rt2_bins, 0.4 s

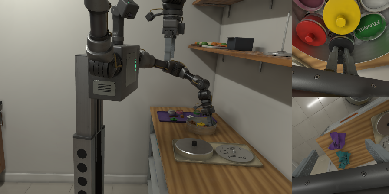R 377 -399 567, 0 0 -100, 0 100 0, 110. L 620 386 58, 30 -16 -94, 47 88 0, 13. Base. Camera 468 -1245 624, -19 95 -24, 98 21 5

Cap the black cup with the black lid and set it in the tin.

0 128 128 128 128 128 128 0 128 128 128 128 129 128 184 128 128 128
